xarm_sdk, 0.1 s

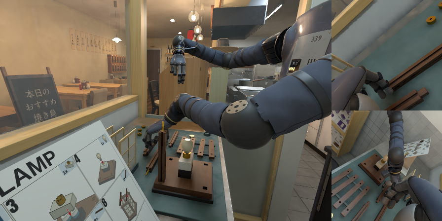R 451 -369 314, 0 0 -100, -1 100 0, 36, tips 15 22 125, 24 72 125, 6 72 126, -10 41 65, -22 39 59. L 544 -130 60, 0 0 -100, -98 19 0, 34, tips 15 -23 124, 24 -71 125, 6 -72 125, -10 -40 66, -21 -40 60. Base. Camera 482 520 380, 4 -97 -24, -100 -5 2
right.set_servo_cartesian([450.6, -369.3, 314.3, 179.9, 0.2, -179.7])
right.set_gripper_position(315)
right.move_thumb(15.1, 21.7, 124.8)
right.move_index(23.8, 72.3, 125.5)
right.move_middle(6.4, 72.1, 125.7)
right.move_ring(-10.0, 40.7, 65.5)
right.move_little(-21.6, 38.9, 59.5)
left.set_servo_cartesian([543.8, -129.9, 60.1, -179.8, 0.1, -100.7])
left.set_gripper_position(299)
left.move_thumb(15.0, -22.6, 124.4)
left.move_index(23.6, -71.1, 125.5)
left.move_middle(6.0, -71.6, 125.2)
left.move_ring(-10.1, -40.4, 66.3)
left.move_little(-21.0, -39.5, 59.6)
base.move(0.0, 0.0, 0.0)

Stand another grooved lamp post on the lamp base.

right.set_servo_cartesian([450.6, -369.3, 314.1, 179.9, 0.2, -179.7])
right.set_gripper_position(318)
right.move_thumb(15.0, 21.8, 124.8)
right.move_ring(-10.1, 40.8, 65.5)
right.move_little(-21.4, 38.9, 59.5)
left.set_servo_cartesian([543.1, -129.8, 35.9, -179.6, 0.0, -100.7])
left.set_gripper_position(295)
left.move_thumb(15.2, -22.5, 124.4)
left.move_middle(6.0, -70.8, 125.3)
left.move_ring(-10.2, -40.8, 66.3)
left.move_little(-20.6, -39.5, 59.7)
